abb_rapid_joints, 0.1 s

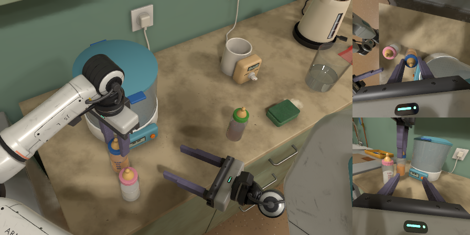R joints 84 9 -118 104 -41 -30 -55, 399 240 91, 28 94 -18, 96 -28 0, 80. L joints 87 79 -72 112 -85 104 8, 384 397 137, 1 1 -100, 44 90 1, 45. Torso joints 352. Camera 15 193 809, 59 9 -80, 23 -97 6
T_ROB_R: MoveAbsJ [83.7,8.7,-117.8,104.2,-40.7,-29.7,-55.2], vmax, fine, tool0;
T_ROB_R: g_MoveTo 80.0;
T_ROB_L: MoveAbsJ [86.9,78.7,-71.6,112.2,-85.4,104.2,7.6], vmax, fine, tool0;
T_ROB_L: g_MoveTo 44.8;
Set_torso [352.3];

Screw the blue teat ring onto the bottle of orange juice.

T_ROB_L: MoveAbsJ [89.2,71.7,-74.2,112.2,-85.0,103.6,14.6], vmax, fine, tool0;
T_ROB_L: g_MoveTo 35.1;
